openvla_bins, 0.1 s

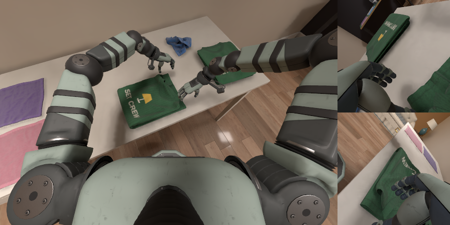R 102 -79 626, -2 41 91, -96 24 -13, 64, tips 13 1 104, 17 78 105, 3 78 105, -10 78 102. L -14 -252 705, 4 39 92, -92 37 -12, 64, tips 13 -1 104, 17 -77 105, 3 -78 105, -10 -78 102. Base. Head 0 66. Camera 1433, 0 -40 -91

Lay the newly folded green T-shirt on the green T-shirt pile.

128 128 128 130 130 128 204 128 128 128 128 128 128 128 128 128 128 128 128 128 128 128 128 128 128 202 128 128 128 128 128 128 128 128 128 128 128 128 128 128 128 128 128
